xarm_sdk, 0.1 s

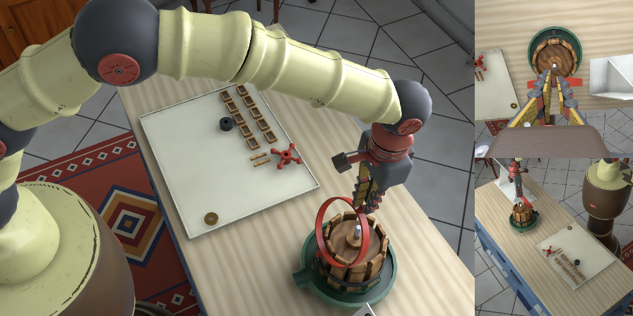R 603 -386 322, -1 2 -100, -36 -93 -2, 9. Base. Camera 127 -645 1163, 34 48 -81, 78 -62 -5
arm.set_servo_cartesian([602.6, -386.3, 321.6, -179.1, 1.2, -20.8])
arm.set_gripper_position(59)
base.move(0.0, 0.0, 0.0)

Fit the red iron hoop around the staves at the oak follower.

arm.set_servo_cartesian([639.4, -399.7, 299.0, -179.2, 0.6, -20.9])
arm.set_gripper_position(0)
base.move(0.1, 0.0, 0.0)
